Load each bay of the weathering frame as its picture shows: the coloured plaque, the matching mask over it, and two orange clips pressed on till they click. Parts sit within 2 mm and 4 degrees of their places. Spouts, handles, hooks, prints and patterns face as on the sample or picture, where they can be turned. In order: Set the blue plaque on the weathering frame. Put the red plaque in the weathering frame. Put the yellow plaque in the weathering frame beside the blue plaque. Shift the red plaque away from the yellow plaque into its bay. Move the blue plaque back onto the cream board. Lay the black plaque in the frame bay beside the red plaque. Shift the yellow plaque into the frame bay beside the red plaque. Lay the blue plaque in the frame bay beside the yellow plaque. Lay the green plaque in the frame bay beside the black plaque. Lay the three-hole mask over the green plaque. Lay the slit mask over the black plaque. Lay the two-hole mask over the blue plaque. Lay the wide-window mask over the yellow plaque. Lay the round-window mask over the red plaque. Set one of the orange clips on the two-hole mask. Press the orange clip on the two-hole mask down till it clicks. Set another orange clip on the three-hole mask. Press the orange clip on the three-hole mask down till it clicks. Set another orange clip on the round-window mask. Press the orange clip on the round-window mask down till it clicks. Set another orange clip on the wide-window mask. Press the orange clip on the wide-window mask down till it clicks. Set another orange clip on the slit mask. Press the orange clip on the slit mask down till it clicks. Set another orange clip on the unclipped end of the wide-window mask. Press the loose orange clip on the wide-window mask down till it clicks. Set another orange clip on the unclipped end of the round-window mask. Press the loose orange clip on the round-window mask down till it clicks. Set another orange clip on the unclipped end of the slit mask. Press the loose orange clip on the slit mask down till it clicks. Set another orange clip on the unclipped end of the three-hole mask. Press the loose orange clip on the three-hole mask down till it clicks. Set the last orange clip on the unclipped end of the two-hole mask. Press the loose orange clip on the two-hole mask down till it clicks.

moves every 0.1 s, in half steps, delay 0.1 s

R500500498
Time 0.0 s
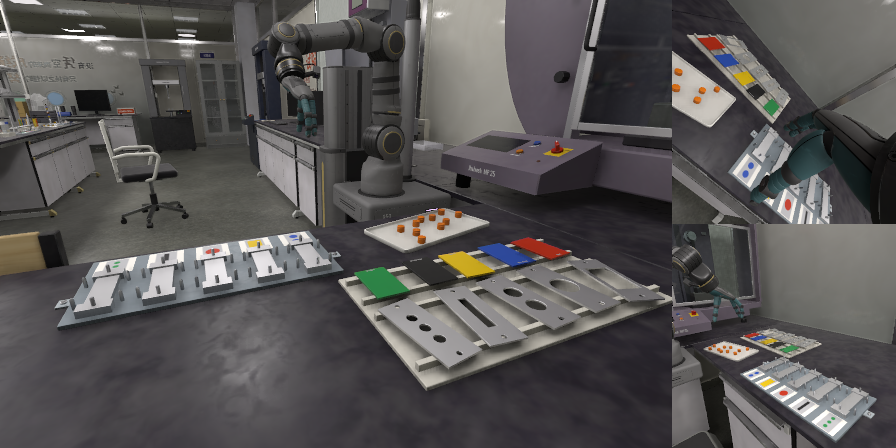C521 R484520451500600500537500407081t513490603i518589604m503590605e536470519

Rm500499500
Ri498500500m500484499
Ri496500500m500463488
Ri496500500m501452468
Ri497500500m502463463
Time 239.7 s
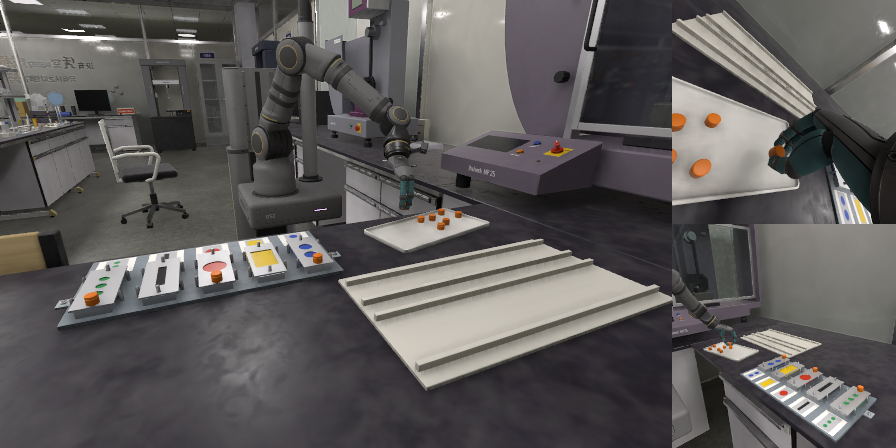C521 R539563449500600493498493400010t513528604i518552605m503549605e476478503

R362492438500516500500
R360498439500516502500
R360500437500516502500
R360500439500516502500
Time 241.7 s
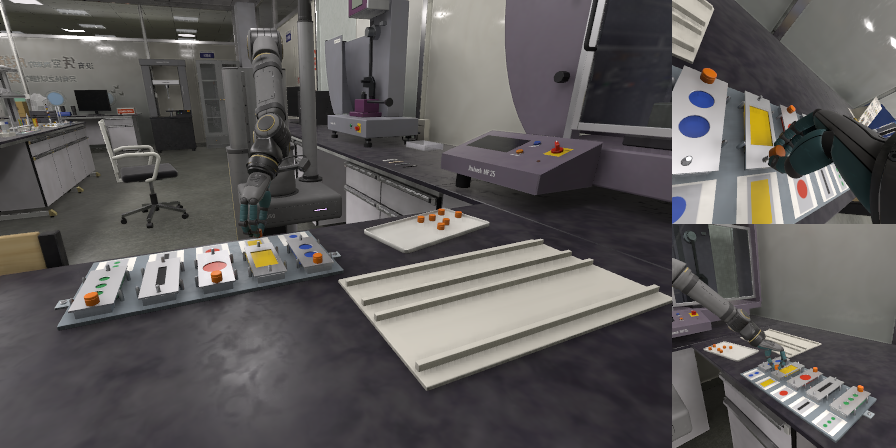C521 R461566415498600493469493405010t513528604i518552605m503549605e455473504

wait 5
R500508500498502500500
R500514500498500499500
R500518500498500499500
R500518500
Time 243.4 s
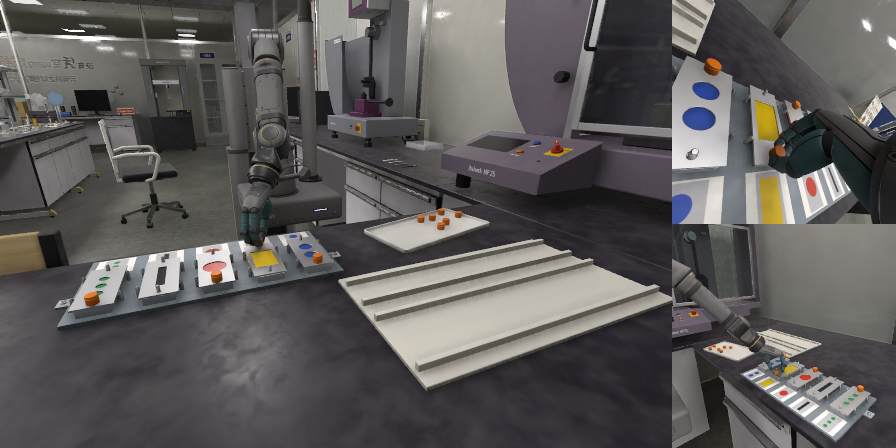C521 R461571415499600492468492405010t512528604i518552605m504550605e456474501

Rt500502500i500498500m500499500
Rt500499500i500501500m499500500
Rt500499500i500501500m500501500
Rt500498500i500502500m500502500
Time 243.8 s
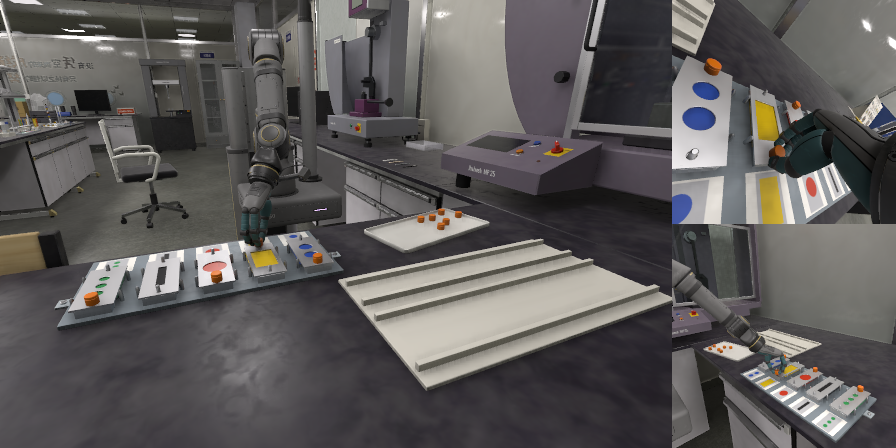C521 R461571415499600492469492405012t512527604i518553606m504550605e456474501

Rt500498500i500502500m500503500
R500500498t500495500i500505500m500507500
Rm500507500
Rt501496500i500502500m500505500
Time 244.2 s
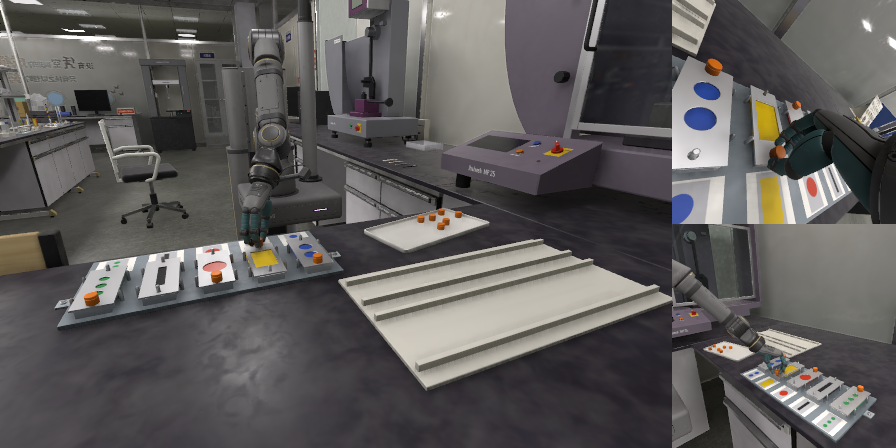C521 R461571415499600492469492405018t512525604i518556606m503554605e456474501

Rm500501500
R500498498
R500484498
R500470500
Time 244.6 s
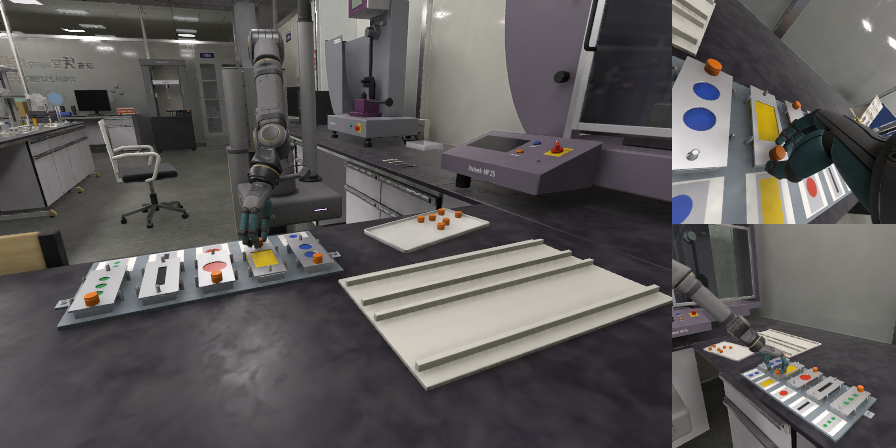C521 R461571415499600492469492405024t513521604i518558606m503558605e456474501

R506472517
R512484532502502501500
R511498530
R508506517
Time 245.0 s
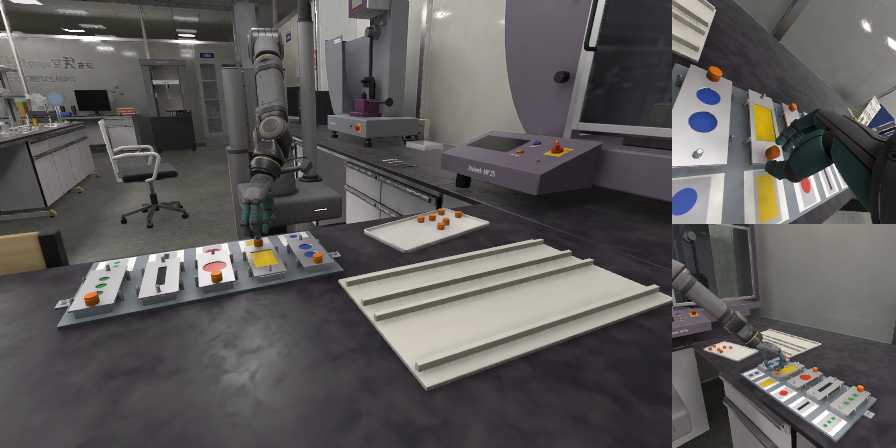C521 R462567417498600492468492405024t513521604i518558606m503558605e456473505

R503512503
R500518500
R500520500
R500524500i500501500
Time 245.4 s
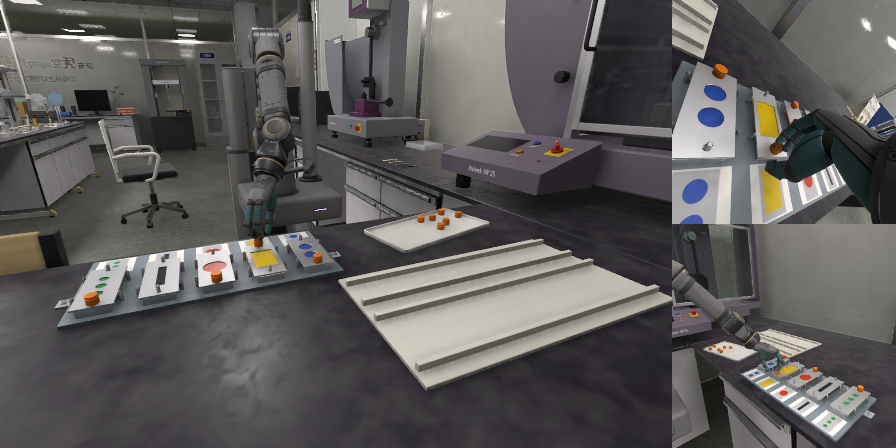C521 R463568419498600492468492406024t513521604i518557605m503557605e456473506

R500526500m500501501
R500522500
R500508500
R500496498i500502501m500502502
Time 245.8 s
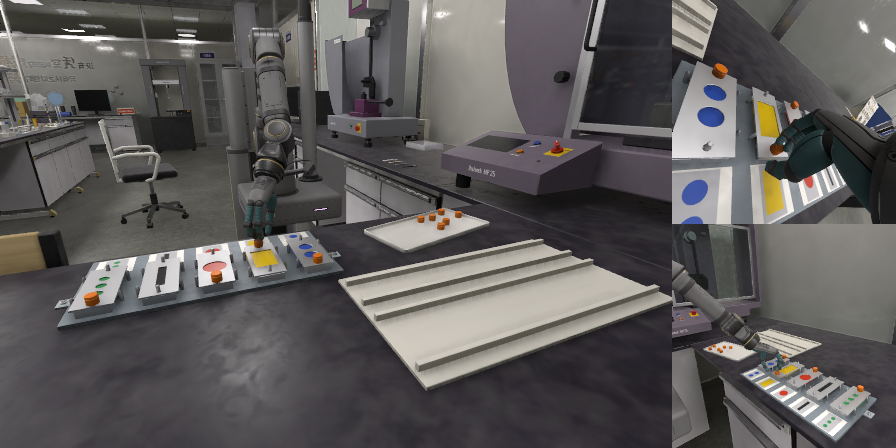C521 R463569419498600491468491406023t513521604i518557605m503557604e456473505

R492492483m500502502
R487494470i500502501m500502502
R487500470
R491506480i500500499m500500499
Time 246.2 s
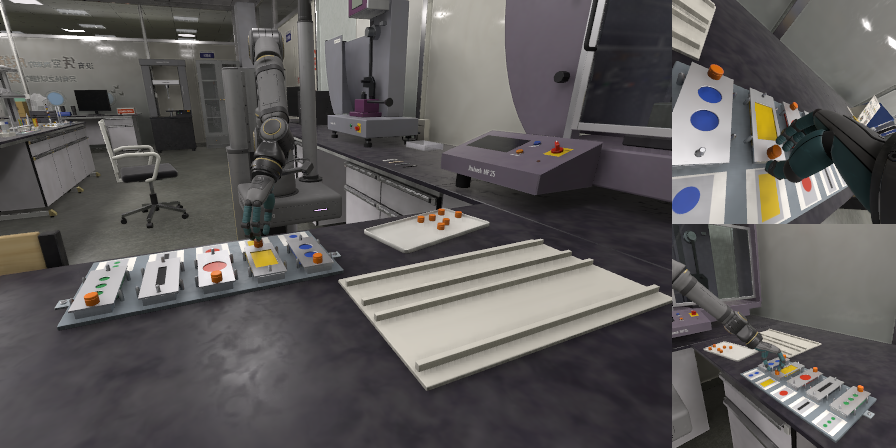C521 R462568416498600493468493406026t513521604i518559606m503559606e456473505

R496514491i500499499m500499499
R499522496
R500520500e513504487
hold
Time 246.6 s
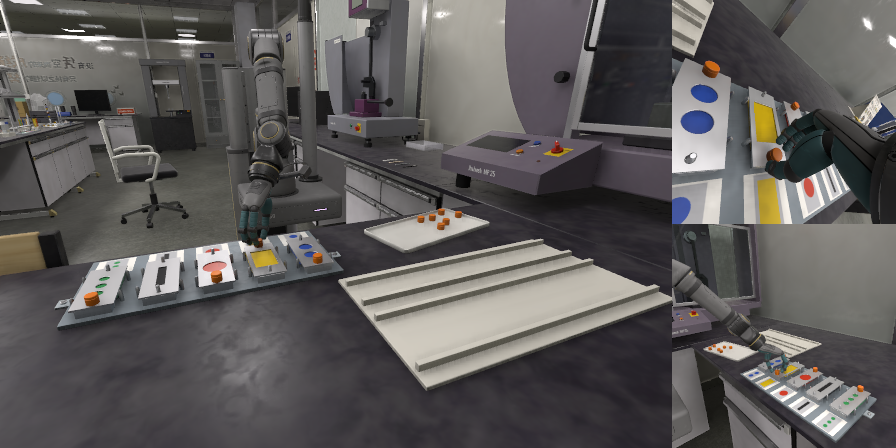C521 R461570415498600493468493406025t513521604i518558605m503558605e456474502

hold
hold
hold
hold
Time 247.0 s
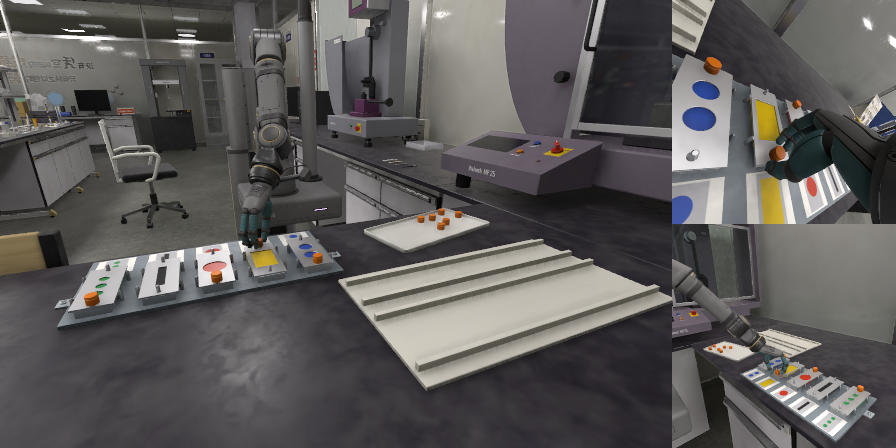C521 R461571415498600493468493406025t513521604i518558605m503558605e458474501

R500500498t500502500i500498500m500497500
Rt500504500i500493500m500495500
Rt500504500i500491500m500495500
Rt500504500i500496500m500494500
Rt500504500i500496500m500495500
Ri500501500
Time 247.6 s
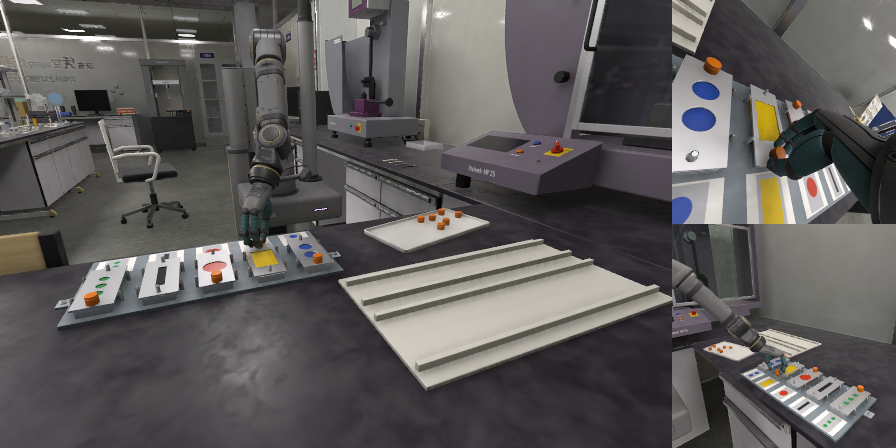C521 R461571414498600493468493406014t513525604i518552605m503552606e458474501

Rt500499500i500499500m500499500
Rt500505498i499496498m500498498
Rt501512496i499491497m500496498
Rt501513496m500495498
Ri500492497
R500496500i500492497m501495498
R500494500
R500492500
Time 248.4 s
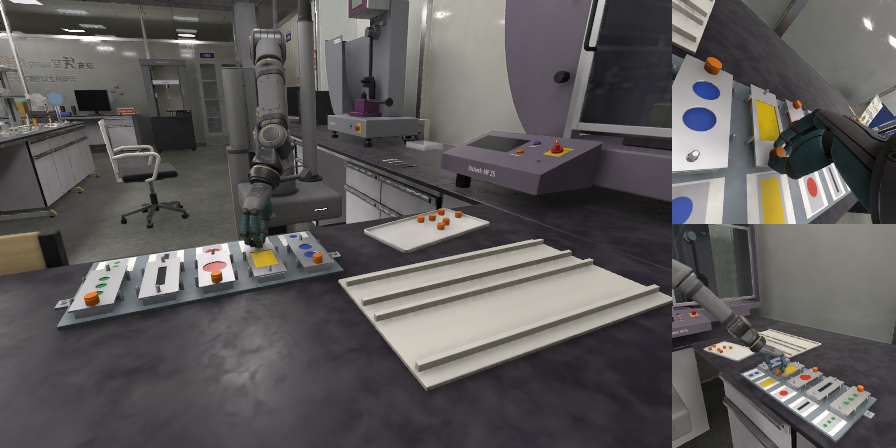C521 R461572414498600493468493406010t513527604i518550605m503550605e458474501

Rt502513496
Rt502514495i499491497m500494497
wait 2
Rt501507498i499496499m500497499
Rt500499500i500501500m501500500
Rm500501500
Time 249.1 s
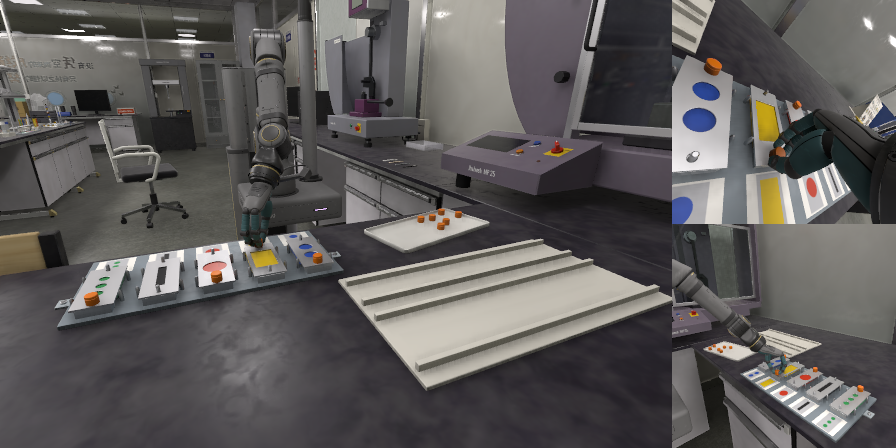C521 R461571414498600493468493406010t513527604i518550605m503550605e457474501

Rt500499500i500501500m500502500
Rt500499500i500502500m500502500
Rt500498500i500503500m500503500
Rt500494500i500506500m500507499
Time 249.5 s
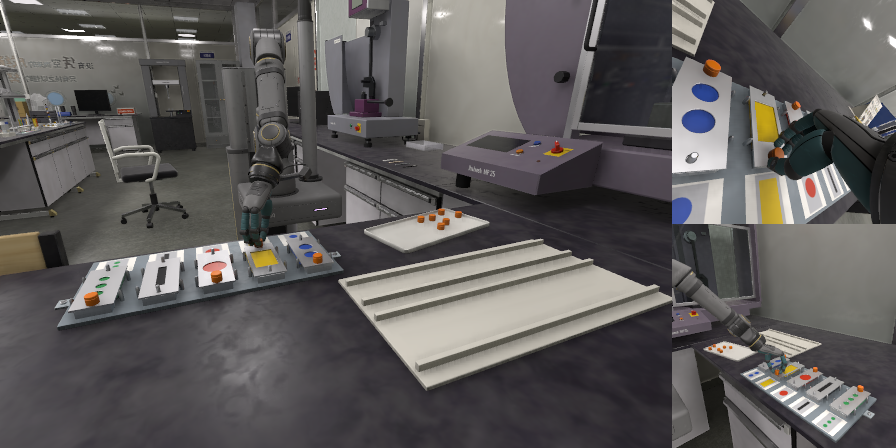C521 R461571414498600493468493406015t513525604i518553605m503553606e457474501

Rt500495500
hold
hold
R502488501
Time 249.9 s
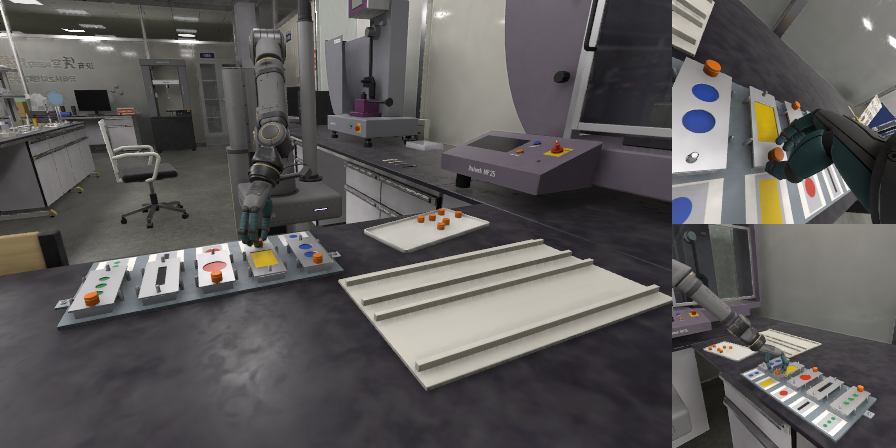C521 R461571415498600493468493406026t512520604i518558605m503559605e457474501

R509466504
R533450517
R568452533
R598466551
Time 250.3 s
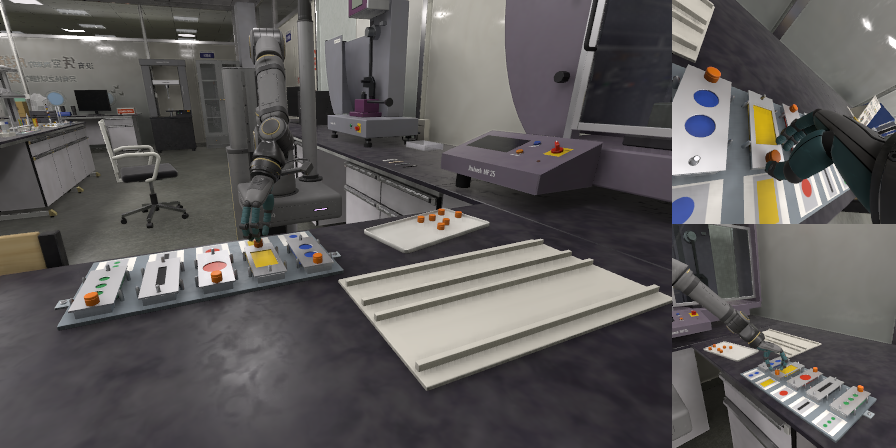C521 R463567415498600493468493406026t512520604i518558605m503560605e457473504

R617480560
R624490565
R627496566
R627500566
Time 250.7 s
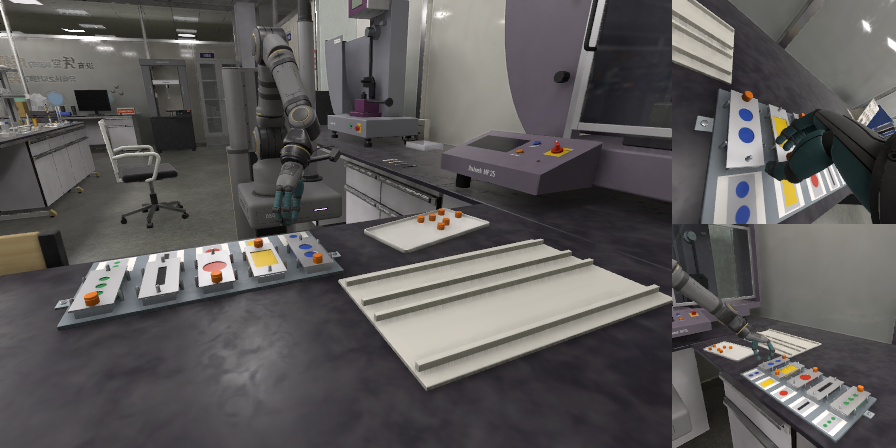C521 R479562424498600493468492406026t512520604i518558605m503560605e458472510

R627500566
R627500566
R629500566
R627500566
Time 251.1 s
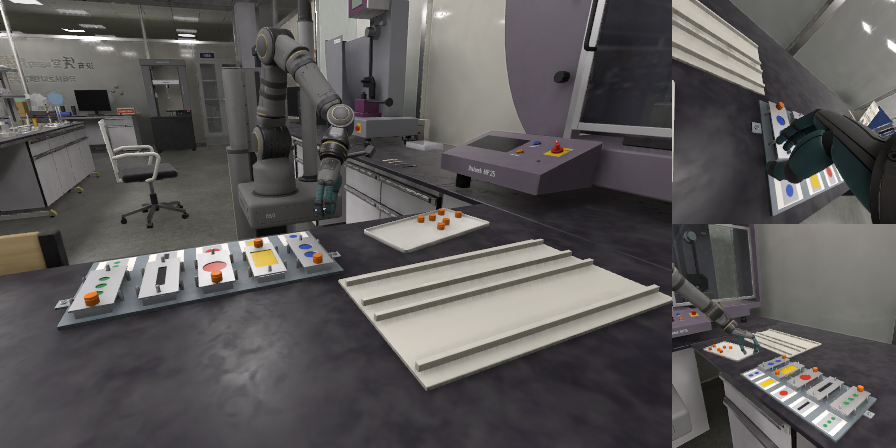C521 R499562434498600493468492406026t512520604i518558605m503560605e462472510

R627500566
R627500566
R627500566
R627500566502498500500
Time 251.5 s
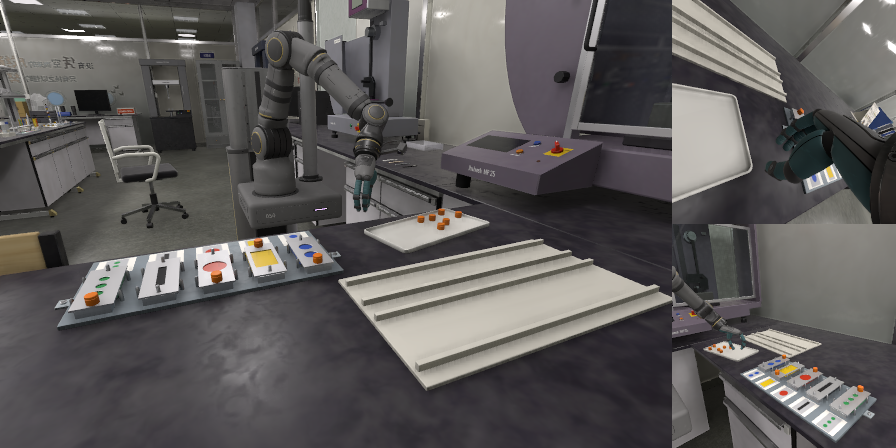C521 R520562445498600493468492406026t512520604i518558605m503560605e470475506

R627500566
R624506565
R620514562
R601526552
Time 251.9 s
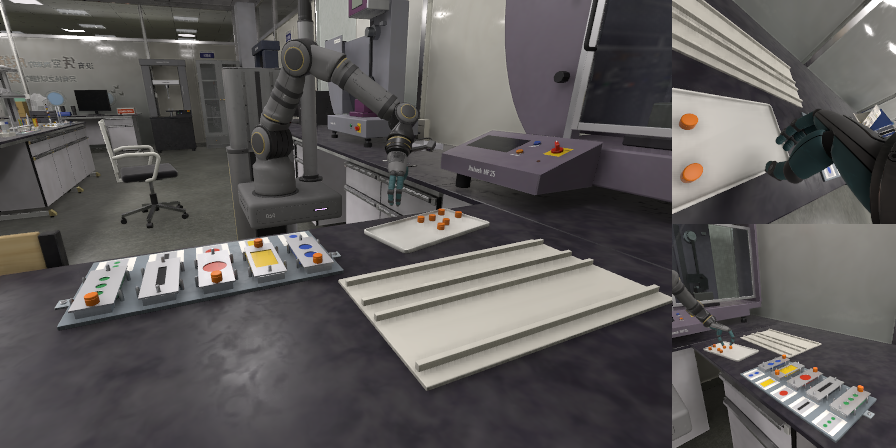C521 R540562455497600494468493405026t512520604i518558605m503560605e480480503

R570536537
R540538521
R519532510
R507522502
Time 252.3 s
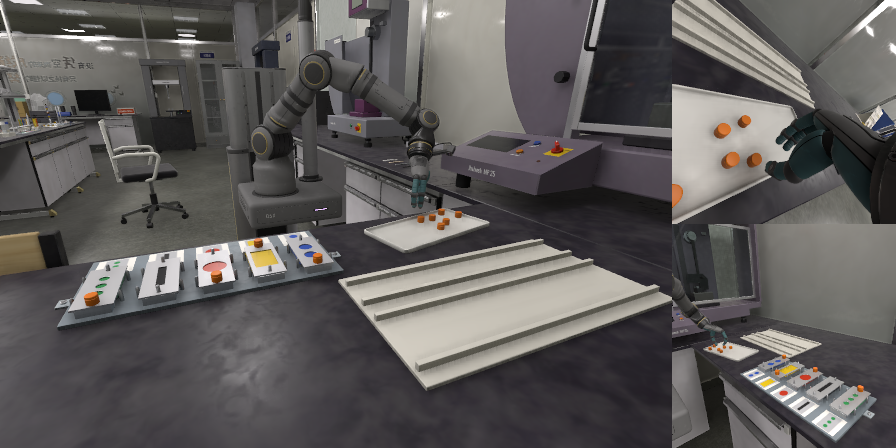C521 R553567462497600494469493405026t512520604i518558605m503560605e490488501

hold
hold
hold
R498500499
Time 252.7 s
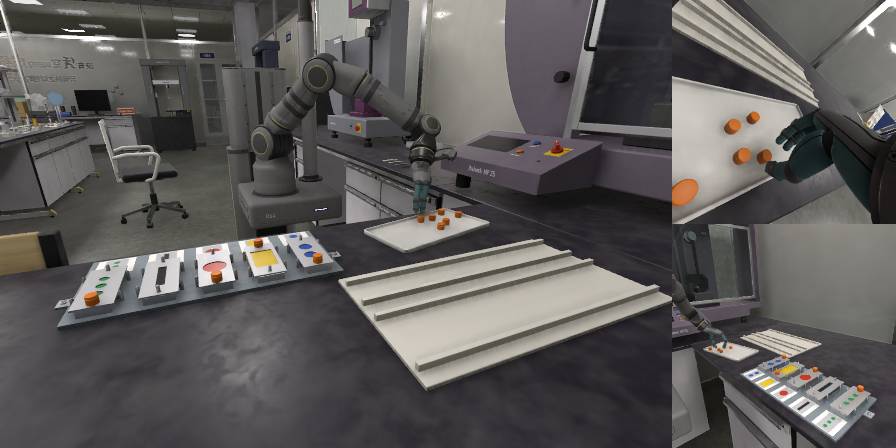C521 R555570463498600494469493405026t512520604i518558605m503560605e492489501

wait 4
R498498499
hold
hold
R499514496
R501526496
R501534496
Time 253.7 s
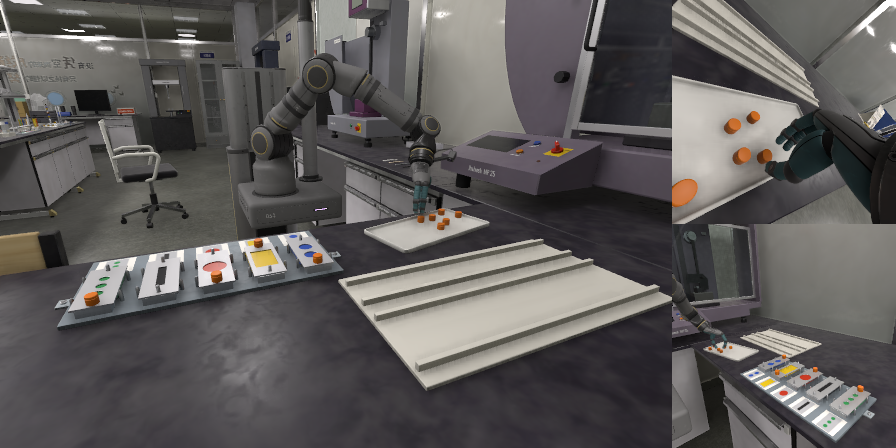C521 R554571462498600494469493405026t512520604i518558605m503560605e492489501

R501532496
hold
hold
R498504499
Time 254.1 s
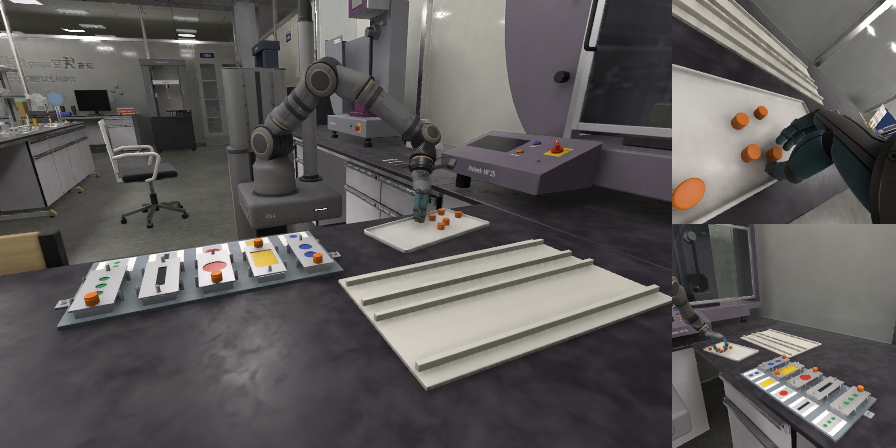C521 R555576462498600494469493405026t512520604i518558605m503560605e494491500

hold
hold
hold
Rt500502500i499498500m500497500
Rt500508500i499495500m500492500
